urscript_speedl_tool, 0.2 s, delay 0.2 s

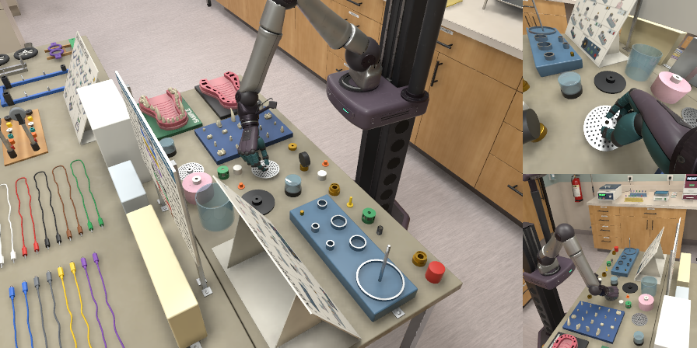R -31 898 1023, 41 89 -19, -41 -1 -91, 7, tips 15 30 124, 16 61 125, 6 44 72, -10 40 63, -21 39 57. Base. Camera 923, -3 67 74, 100 5 0

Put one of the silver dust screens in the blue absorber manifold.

speedl(in_tool([0.000, -0.001, -0.006, 0.00, 0.00, 0.00]), a=5)
rq_move(255)
set_thumb([0.000, 0.000, 0.000])
set_index([0.000, 0.000, 0.000])
set_middle([0.000, 0.001, -0.014])
set_ring([0.000, 0.000, 0.000])
set_little([-0.004, 0.001, -0.005])
set_base([0.000, 0.000, 0.00])
